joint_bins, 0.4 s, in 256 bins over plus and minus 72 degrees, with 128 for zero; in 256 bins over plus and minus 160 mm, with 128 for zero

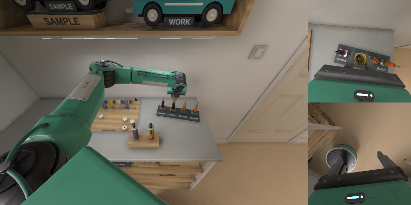R joints 11 78 -16 125 -102 93 -142, 413 -429 145, 0 0 -100, 0 -100 0, 110. L joints 90 36 -102 87 61 -72 -98, 748 241 157, 45 20 -87, 40 -92 0, 28. Torso joints 661. Base. Head 31 41. Camera 127 42 659, 64 38 -66, 51 -86 0

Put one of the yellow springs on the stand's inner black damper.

128 128 128 128 128 128 128 255 123 127 125 126 124 135 131 0 129 128 128 128 128 128
